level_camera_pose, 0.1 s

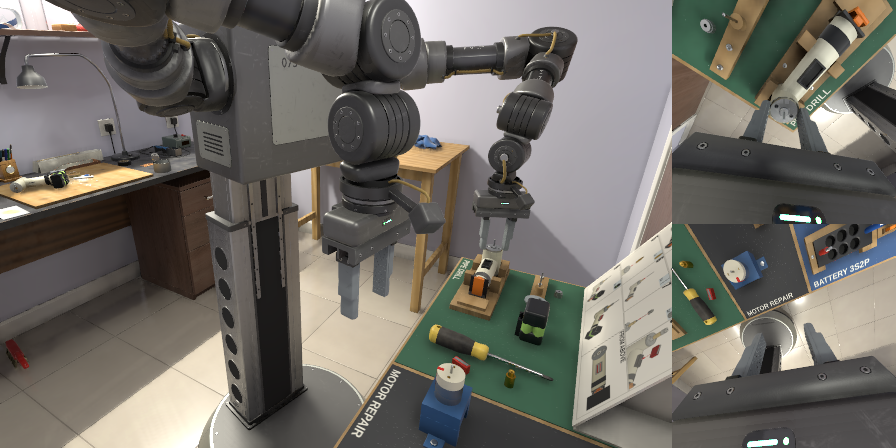R 39 282 432, 0 100 0, -65 0 -76, 54. L 362 405 838, 0 100 0, -99 0 11, 38. Base. Camera 1291, 0 39 92, 100 -1 0
R510570358500600500435500424054 L591601460500600500401500511038 B500500500

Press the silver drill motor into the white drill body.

L590601460500600500401500510051
